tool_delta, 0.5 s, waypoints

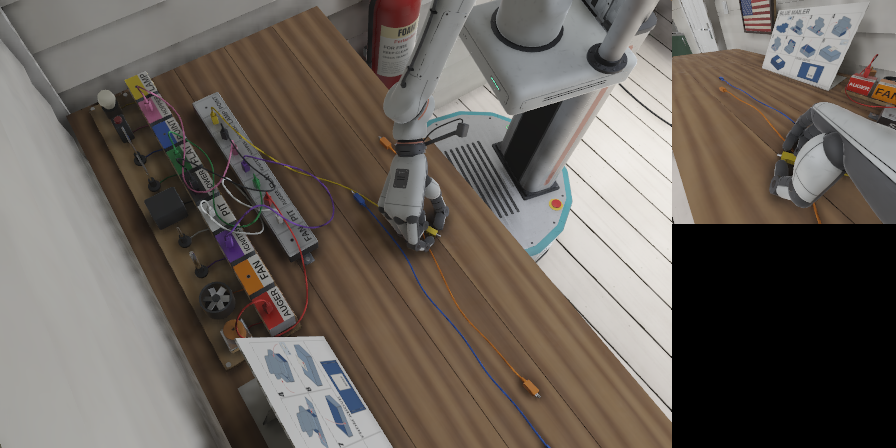R 211 1120 553, 47 83 -30, -52 -2 -86, 10, tips 25 44 154, 25 89 157, 9 61 105, -14 57 94, -31 55 85. Base. Camera 1119, 0 89 46, 100 0 0

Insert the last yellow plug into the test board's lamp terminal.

R488500497499500501501t498501501i500499500m500500500r500500500l500500500 B500500500
